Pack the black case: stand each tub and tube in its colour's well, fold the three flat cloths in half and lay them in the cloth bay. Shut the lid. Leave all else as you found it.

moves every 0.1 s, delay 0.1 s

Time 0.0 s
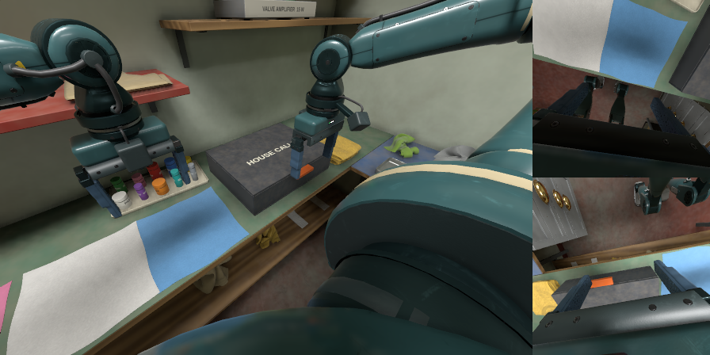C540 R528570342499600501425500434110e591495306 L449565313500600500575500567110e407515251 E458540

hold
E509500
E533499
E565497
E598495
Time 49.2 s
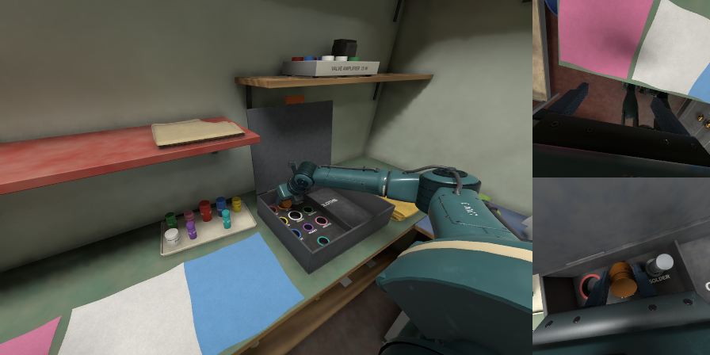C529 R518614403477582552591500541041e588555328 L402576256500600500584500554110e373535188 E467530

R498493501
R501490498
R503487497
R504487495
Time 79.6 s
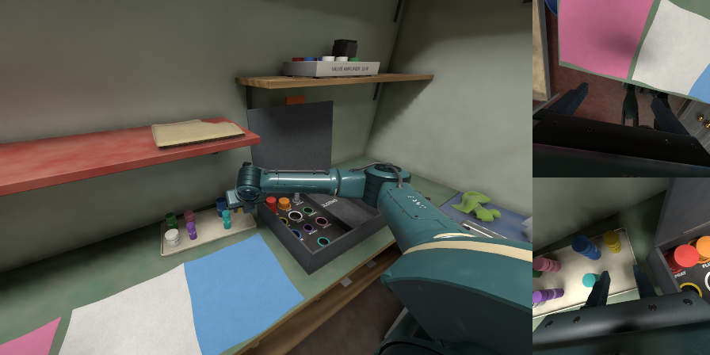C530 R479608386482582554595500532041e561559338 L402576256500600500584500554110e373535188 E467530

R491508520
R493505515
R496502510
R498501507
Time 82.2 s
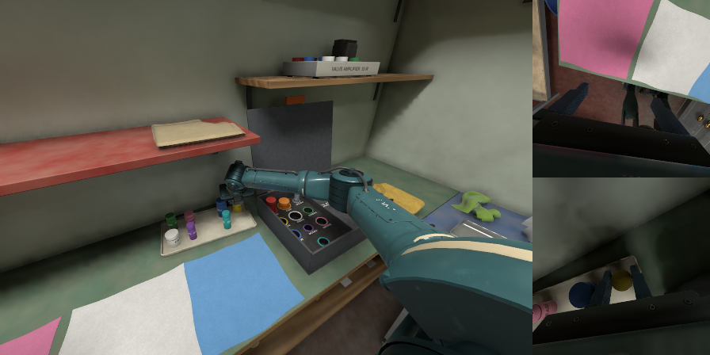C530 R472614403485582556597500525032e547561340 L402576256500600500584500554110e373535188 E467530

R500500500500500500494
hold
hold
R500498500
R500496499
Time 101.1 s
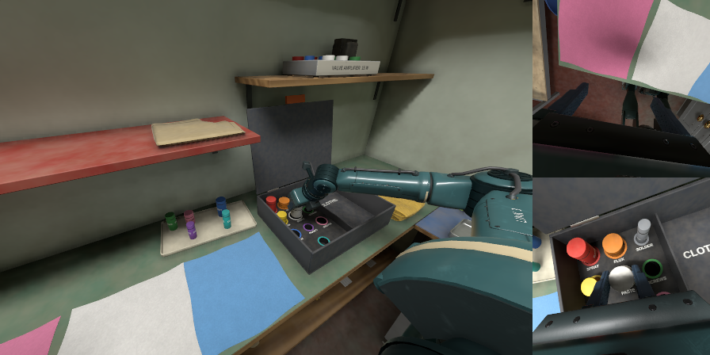C530 R527608388476582552591500542038e601550317 L402576256500600500584500554110e373535188 E467530

R500502502
hold
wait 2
R500500500
R500501500
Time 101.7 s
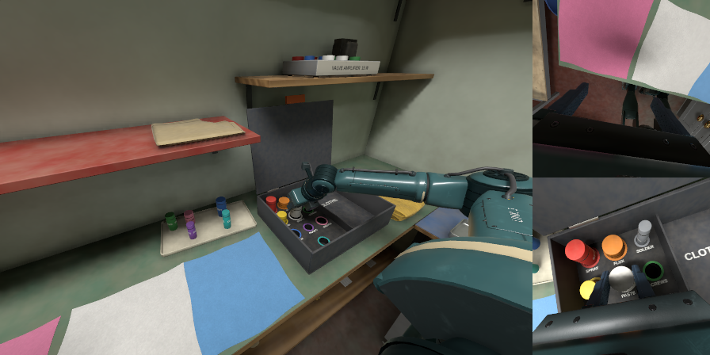C530 R527609388476582553591500542038e601551318 L402576256500600500584500554110e373535188 E467530

R500503499
R500504499
R500503500
R500502500
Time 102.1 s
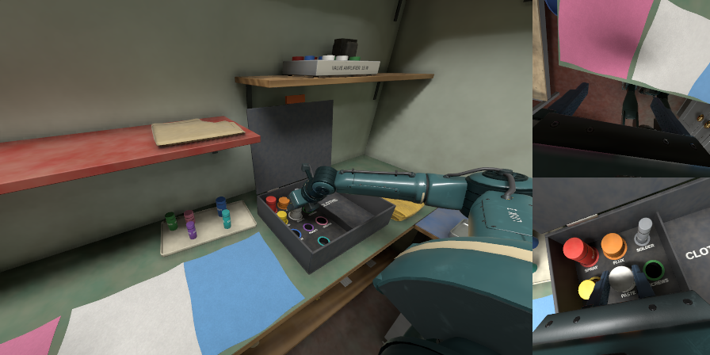C530 R527610388476582553591500542038e601551318 L402576256500600500584500554110e373535188 E467530

hold
hold
hold
R500502500
R500503500
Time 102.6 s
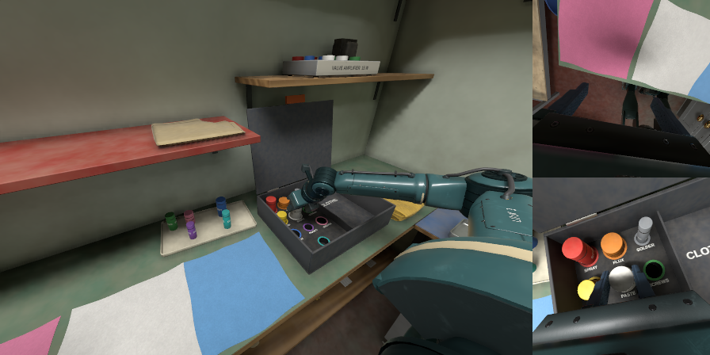C530 R527611388476582553591500542038e601551318 L402576256500600500584500554110e373535188 E467530

R500505500e498496503
R500507500e498497502
R499506501e499501501
R500507500
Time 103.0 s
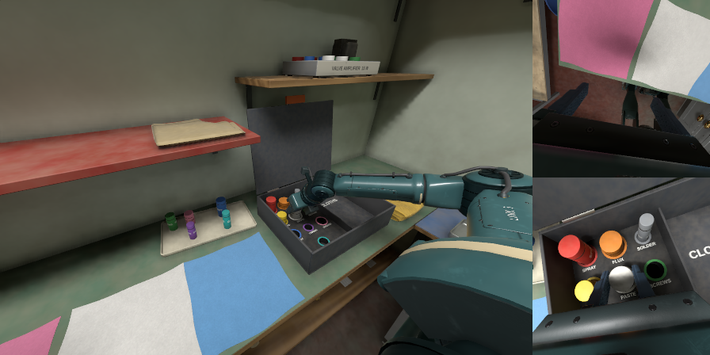C530 R526614388476582552591500542038e600551318 L402576256500600500584500554110e373535188 E467530

R500505500
R501504499
hold
R500500500
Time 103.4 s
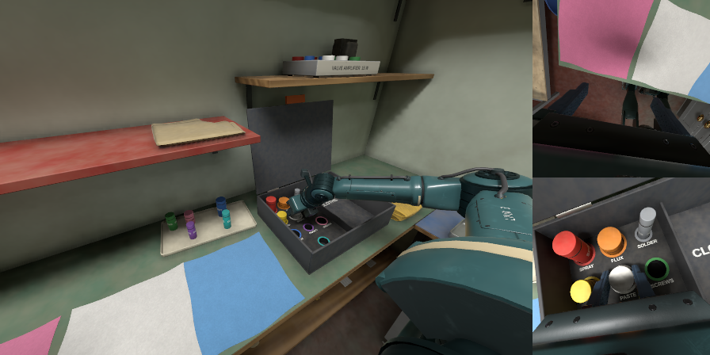C530 R527615388476582553591500542038e600551318 L402576256500600500584500554110e373535188 E467530

hold
hold
R500500500500500500510
R500500500500500500507
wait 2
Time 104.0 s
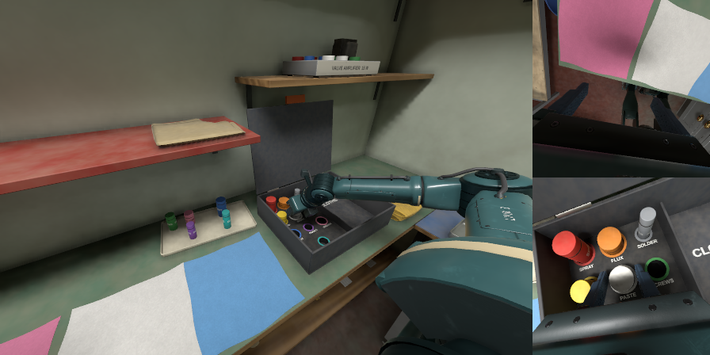C530 R527615388476582553591500542045e600551319 L402576256500600500584500554110e373535188 E467530

hold
hold
R501498499
R501495498
R502490496
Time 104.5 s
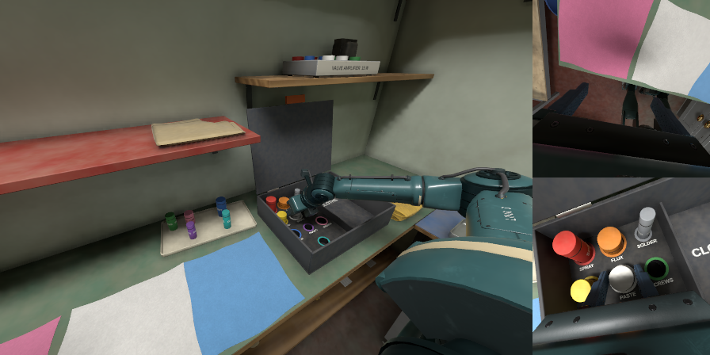C530 R527614388476582553591500542045e600551318 L402576256500600500584500554110e373535188 E467530

R502486494
R499482490500499500500
R495479487500497500500
R489478483499495500500
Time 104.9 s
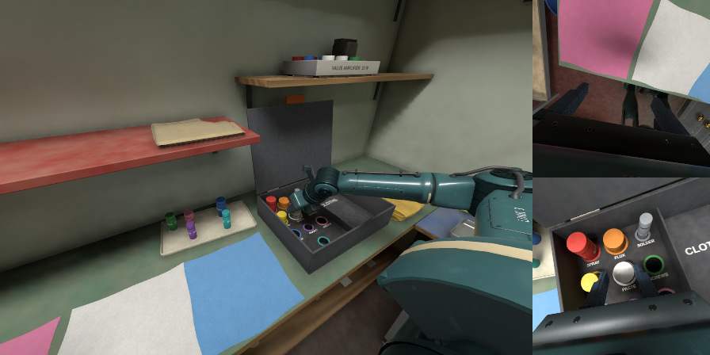C530 R526607383475582552590500543045e603549316 L402576256500600500584500554110e373535188 E467530

R483479480499494500500
R476482480500494500500
R470486480500494500497
R465490482500495500500
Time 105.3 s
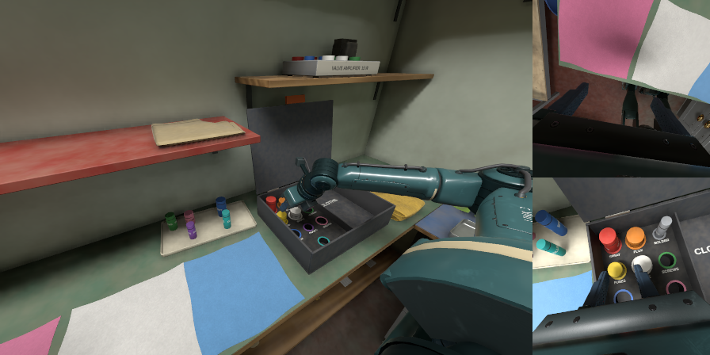C530 R516599375471582549586500551045e601549318 L402576256500600500584500554110e373535188 E467530

R462494484500497500496
R459498486
R459501488
R459503488e464505523
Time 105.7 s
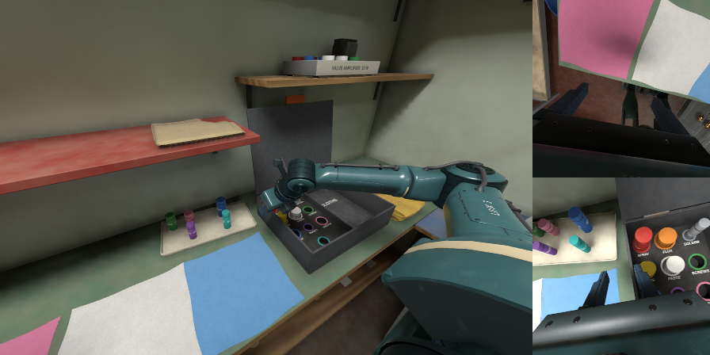C530 R498597368469582548584500554042e589552327 L402576256500600500584500554110e373535188 E467530

R459503487
R460503487
R460504487
R459505487
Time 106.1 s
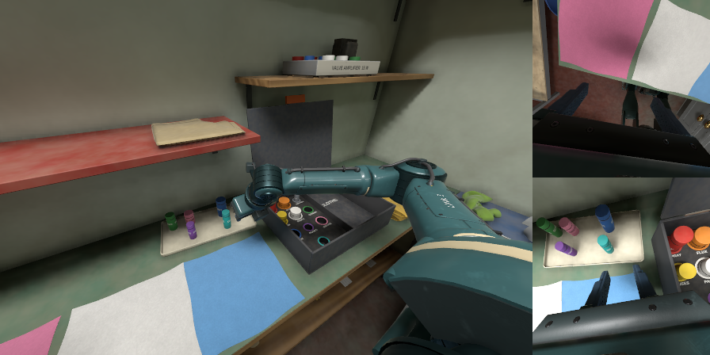C530 R480599363470582548585500553041e572554336 L402576256500600500584500554110e373535188 E467530

R459504487
R459504488
R460504487
R460504487
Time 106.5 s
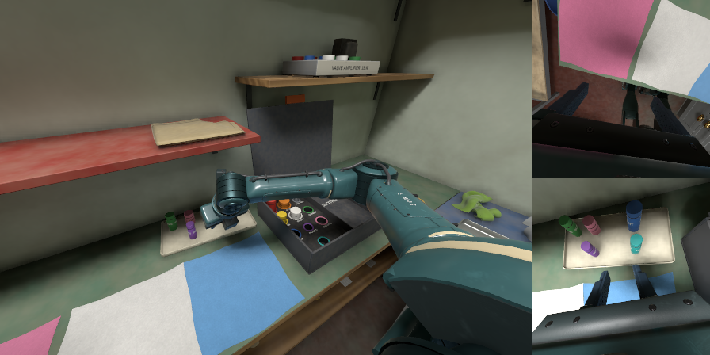C530 R462601357470582548585500553041e554557340 L402576256500600500584500554110e373535188 E467530

R459503487
R459503487
R460504488
R461505491
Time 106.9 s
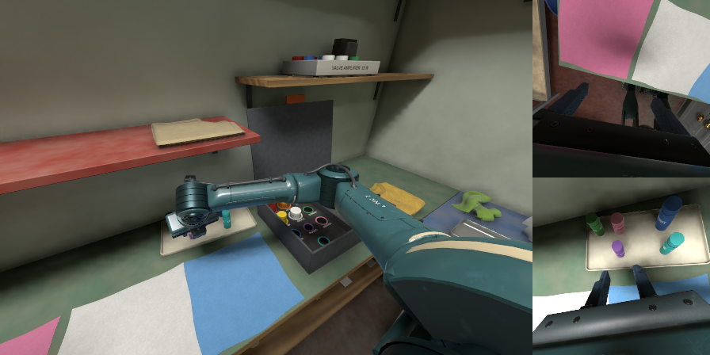C530 R444602352470582548585500553041e535559339 L402576256500600500584500554110e373535188 E467530

R464505496
R469506504
R474508513
R480509522
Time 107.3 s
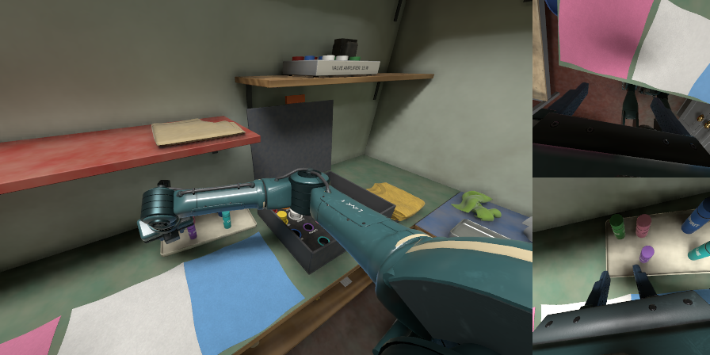C530 R430605354470582548585500553041e521560336 L402576256500600500584500554110e373535188 E467530

R484509528
R487509529
R488507526
R490505522
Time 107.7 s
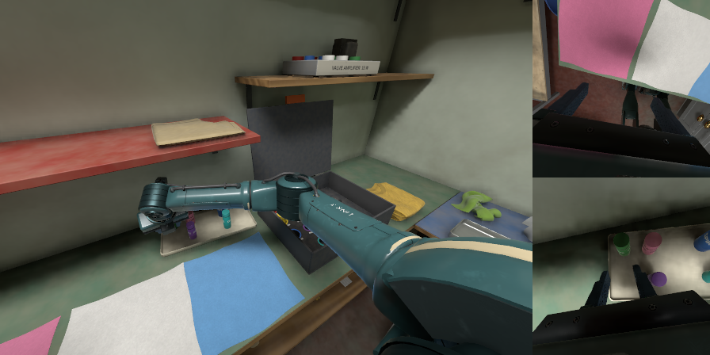C530 R424609365470583548585500553041e515561333 L402576256500600500584500554110e373535188 E467530

R494503517
R496502511
R497501507
R499500503501500500500
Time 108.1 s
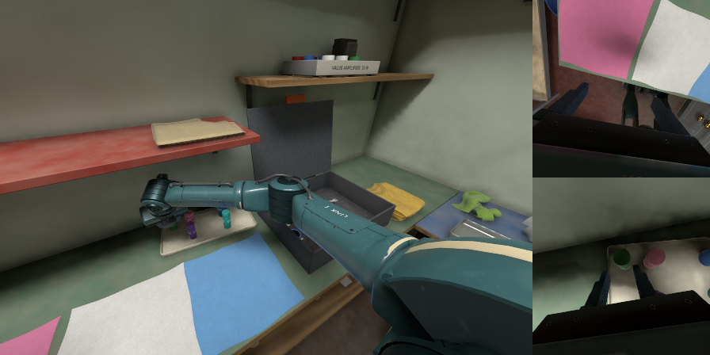C530 R421610371470582548584500554041e512561332 L402576256500600500584500554110e373535188 E467530

hold
hold
hold
hold
R499501502
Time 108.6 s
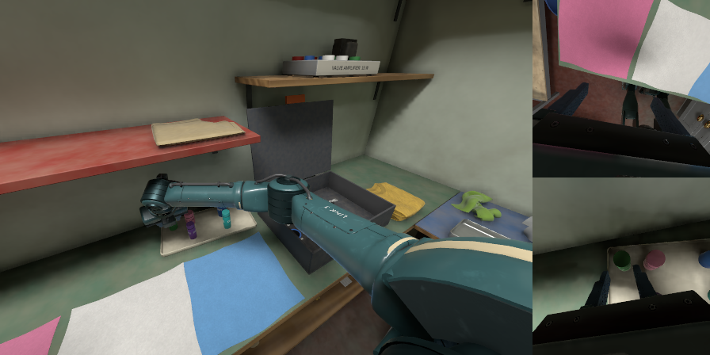C530 R421610371470582549584500554041e512561332 L402576256500600500584500554110e373535188 E467530

R498502504
R497503508
R496504511
R495505512
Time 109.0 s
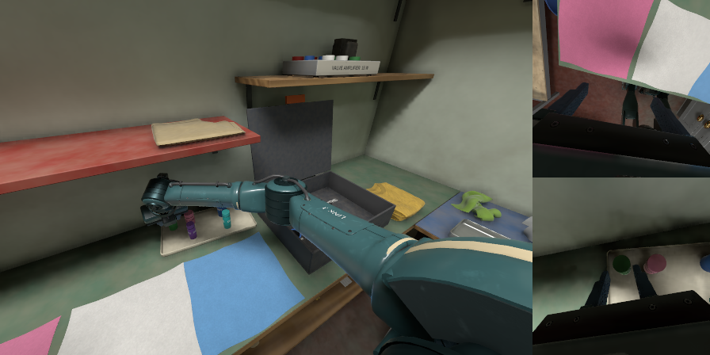C530 R420612374470582548585500553041e510562331 L402576256500600500584500554110e373535188 E467530

R495505511
R497503509
R498502506
hold
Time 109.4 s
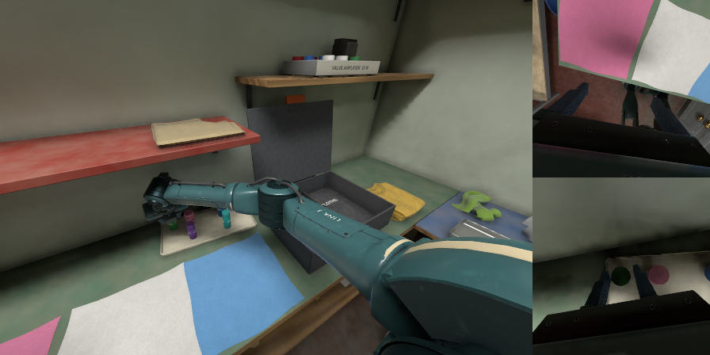C530 R419613378470582548584500554041e507562329 L402576256500600500584500554110e373535188 E467530

hold
hold
R500500500500500500494
hold
R500500500500500500494
